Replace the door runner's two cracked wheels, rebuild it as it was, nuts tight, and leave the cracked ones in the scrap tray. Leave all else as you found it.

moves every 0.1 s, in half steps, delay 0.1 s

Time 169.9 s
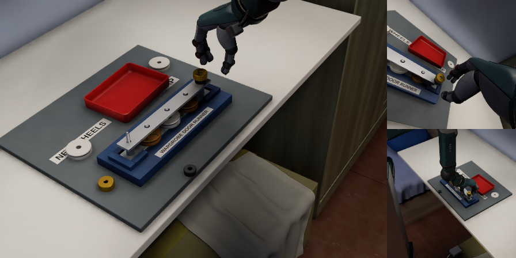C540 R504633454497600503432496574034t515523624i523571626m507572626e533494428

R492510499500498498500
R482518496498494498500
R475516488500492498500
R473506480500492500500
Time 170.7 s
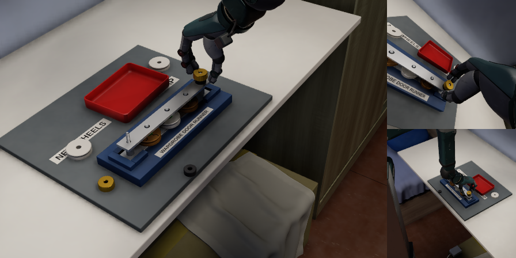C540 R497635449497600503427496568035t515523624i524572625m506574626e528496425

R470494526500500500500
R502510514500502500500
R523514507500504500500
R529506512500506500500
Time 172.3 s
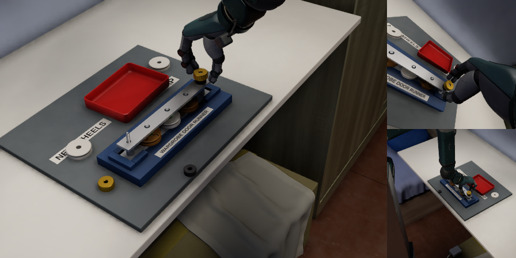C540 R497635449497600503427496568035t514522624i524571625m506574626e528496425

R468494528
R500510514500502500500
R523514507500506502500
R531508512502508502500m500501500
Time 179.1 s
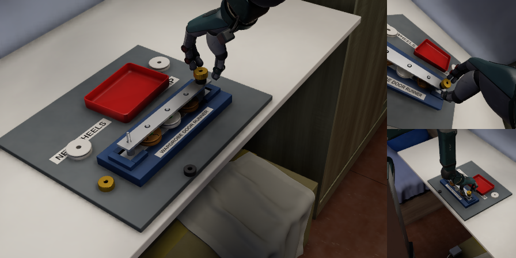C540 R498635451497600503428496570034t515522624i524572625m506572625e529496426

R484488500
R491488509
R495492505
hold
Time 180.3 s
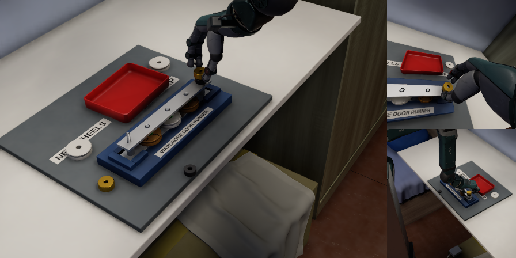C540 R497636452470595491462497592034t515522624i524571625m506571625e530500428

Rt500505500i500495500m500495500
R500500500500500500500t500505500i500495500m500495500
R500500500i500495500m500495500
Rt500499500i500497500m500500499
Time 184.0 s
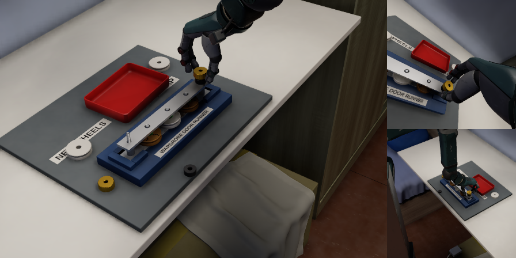C540 R497637452490599497438496579034t516522625i524571625m507571625e529498427

R510502501478556541500t500505500i500495500m500495500
R506502501486536528500
Rt499505500i500495500m500495500
R500500500500502502500t499505500i500495500m500495500
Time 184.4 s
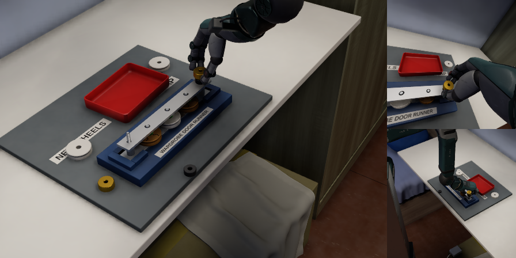C540 R497637452465593491467497594026t516526625i524567625m507567625e530502429

Rt500505500i500495500m499500500
Rt500500499i500497500m500501500
Rt500504499m500497499
Rt500508497i499497498m500495498
R500500500503496496500t500507499i499497499m500496499
R496498499509478481500t500507498i499497499
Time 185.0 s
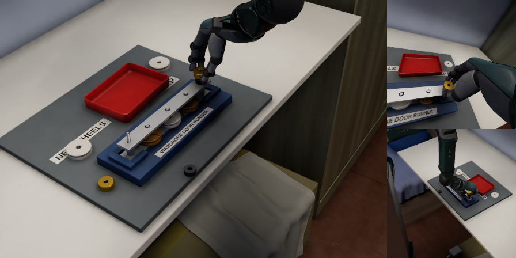C540 R497637453465593491467497594022t515528624i524564625m507565625e530502429

R494498499517456466500t500507498i499496499
R492498497524442459500
R492498497530438462500m500496499
R493496495533438464500t500508498
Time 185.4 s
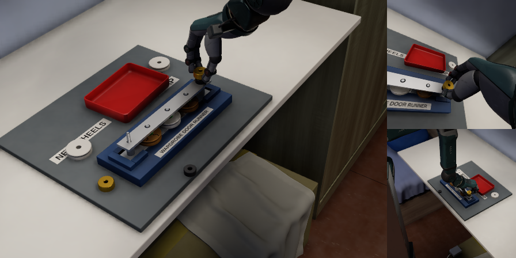C540 R497637452486599495444496582022t516528624i524564625m507566625e530499427

R495494493535438469500
R497494492540438471500
R497494492542442478500t499510498i499496499m499495498
R499496494528462486500
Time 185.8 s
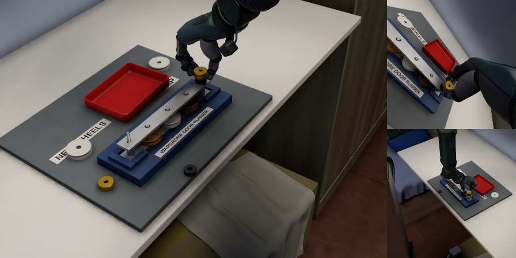C540 R497636452507597523410496544022t516528624i524564625m507565626e527498424

R500496498
hold
R502498500500500500500
hold
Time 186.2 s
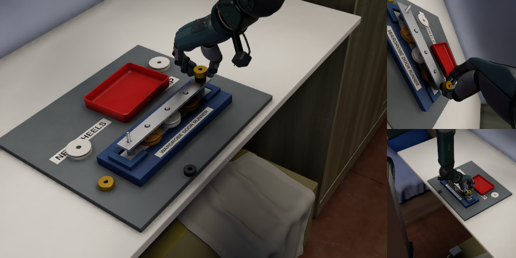C540 R497636452508595532406497533021t516528624i523564625m506565626e527498424

hold
R502502502
R502506502t499508498i500497499m500496498
Rt500503500i500499500m500499500
R502502500t500499500i500501500m500501500
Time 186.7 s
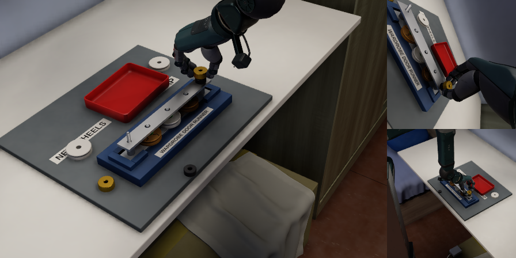C540 R497637452508595532406497534022t516528624i524564625m506565626e527498424

Rt500497500i500504500m500504500
Rt500495499i500505500m500505499
Ri500506500m500505499
R500500500t500497500i500503501
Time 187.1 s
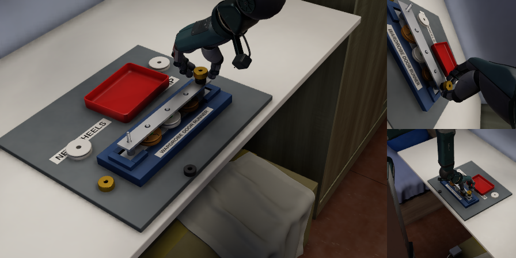C540 R497637452508594532406497533030t516524624i524568625m506569626e527499424

Rm500501500
R500500500498504502500
R501498504482524510500
R501498508465546517500
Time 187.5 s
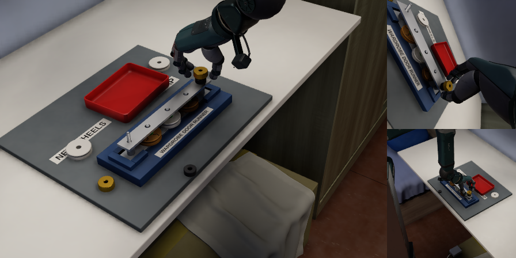C540 R497637452508595530407496536034t515522624i524570626m506571625e527499424

R501498508460558525500
R503500508462562529500
R507500507465562531500
R507500505469562536500
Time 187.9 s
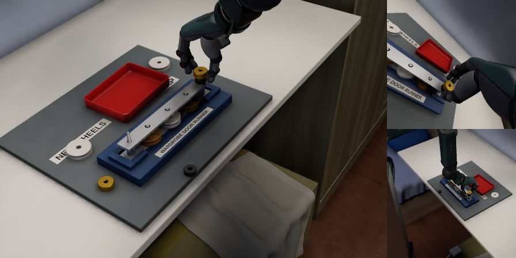C540 R497637453496600502430496571034t515522625i524570626m506571625e529498426

R510500501472562541500
R510502501476556541500t500506500i500493500m500495500
R506502501486536528500
Ri500493500m500495500
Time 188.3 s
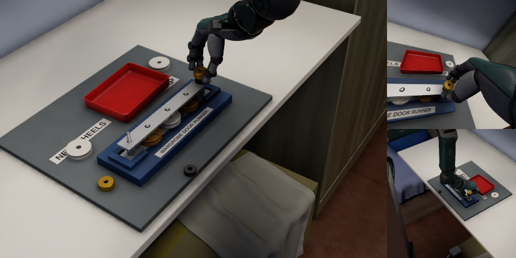C540 R497637452468594491465497594029t516525625i524567626m506569625e530501428

Rt500505500i500498499m500495500
R502500500500500500500t499500500m500495500
Rt500503499i500495499m500499499
Rt500507498i499493499m500498498
Rt500509498i499493499m500498498
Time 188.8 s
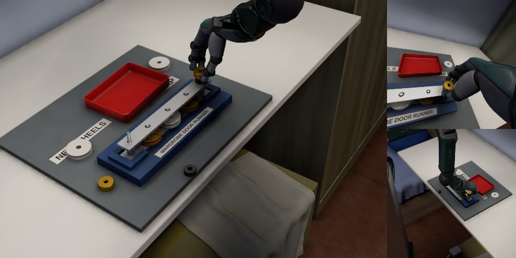C540 R497637453465593491468497595023t515527625i524564626m506565626e530502429

R500500498503496496500m500497499
R496498499509476481500
R494498499517456464500
R492498497524442459500i499493498
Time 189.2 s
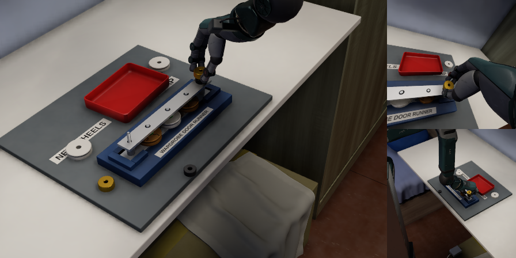C540 R497637453470595491462496592022t516528624i524564626m506565625e530501428

R493498495530438462500t500509498m500496499
R495498495533438466500t500510497i499492498m500495498
R495496493537438469500
R497494492540438473500
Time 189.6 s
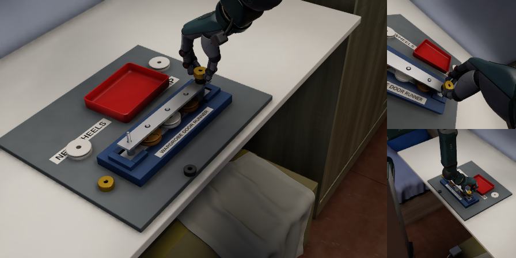C540 R497636452501600508423496563021t516529624i524563626m506565625e528497425

R497494492542442478500
R499496496528462486500
hold
hold
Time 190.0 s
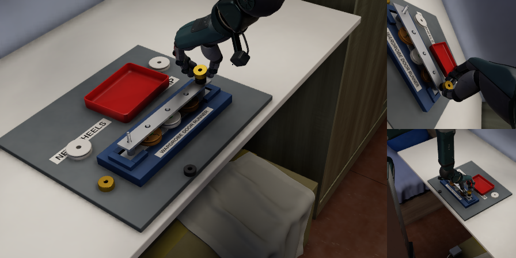C540 R497636452508594532406497533021t516528624i525563626m506564625e527498424

R502498502
hold
R502494500
R502492502
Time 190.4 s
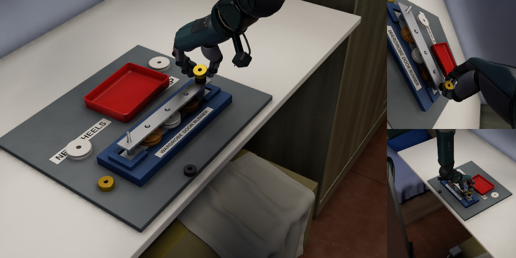C540 R497636452508594532406497533021t516528624i525563626m506564625e527498424

R502492502
Rt500509498i498494498m500497499
Rt501508498i499495498m500498499
hold
